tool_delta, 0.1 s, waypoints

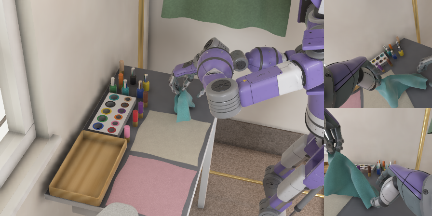R 176 1225 1618, -43 76 -49, -89 -26 37, 39, tips 15 19 125, 21 74 126, 4 74 126, -13 74 122. L 125 1107 1480, 0 100 0, 97 0 -25, 0, tips 15 -49 122, 21 -62 125, 4 -66 125, -12 -61 122. Base. Camera 1281, 3 63 78, 100 -4 0

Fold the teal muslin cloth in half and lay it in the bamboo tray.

R501501525500500500501t500500500 L501500500499499501499t502492497i499508497m500502499r500499500 B500500500
